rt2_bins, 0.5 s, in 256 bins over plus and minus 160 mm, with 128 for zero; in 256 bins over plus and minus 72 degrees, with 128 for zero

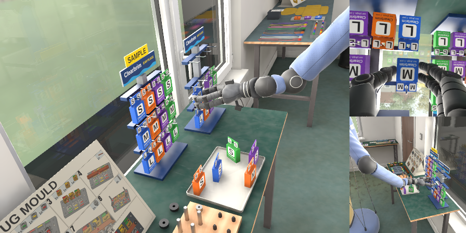R 905 -355 174, 95 20 -25, -21 98 1, 49, tips 0 -37 176, 15 34 178, -15 34 178. Base. Camera 325 494 692, 57 -65 -50, -80 -59 -13

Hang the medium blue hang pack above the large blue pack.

0 128 128 126 128 126 128 198 128 128 128 128 128 128 128 128 128 128 128 128
